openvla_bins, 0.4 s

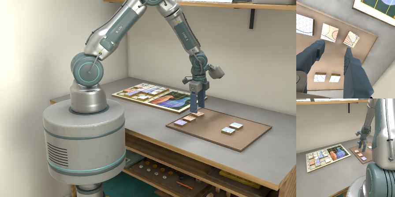R 260 34 1643, 12 87 47, 62 -44 65, 56. Base. Camera 652, 0 -94 -33

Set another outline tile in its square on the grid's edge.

187 161 66 128 128 128 160 128 128 128
